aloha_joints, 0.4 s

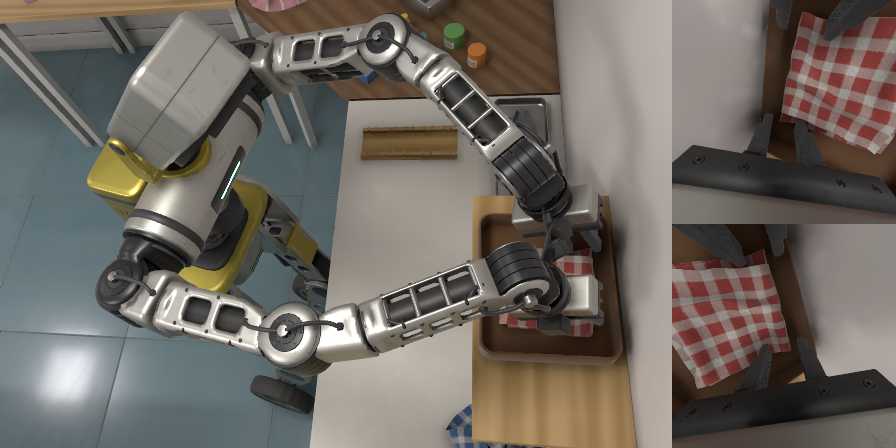R joints 100 4 -83 38 83 -74 -65, 682 -48 351, 46 17 -87, 87 13 48, 37. L joints 112 6 -112 49 98 -69 -39, 663 66 350, 49 2 -87, -87 -13 -48, 31. Torso joints 446. Base. Camera 592 -376 1222, -30 38 -88, 92 34 -17
[1.947, 0.098, -1.949, 0.864, 1.715, -1.203, -0.679, 0.28, 1.738, 0.076, -1.444, 0.663, 1.445, -1.294, -1.142, 0.33, 0.446, 0.000, 0.000, 0.000]

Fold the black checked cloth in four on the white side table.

[1.977, 0.102, -1.929, 0.870, 1.721, -1.240, -0.683, 0.31, 1.769, 0.080, -1.427, 0.665, 1.450, -1.330, -1.143, 0.36, 0.446, 0.000, 0.000, 0.000]
